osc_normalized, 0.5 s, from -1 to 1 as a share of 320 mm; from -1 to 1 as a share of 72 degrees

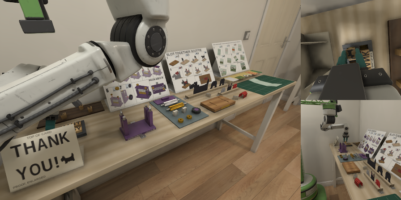R 608 299 66, 3 35 -94, 100 -7 0, 29. Base. Camera 9 172 414, 76 -46 -46, -54 -84 -4

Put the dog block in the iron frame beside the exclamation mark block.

[-0.006, 0.000, -0.021, -0.002, -0.059, 0.001, 0.56, 0.000, 0.000, 0.000]
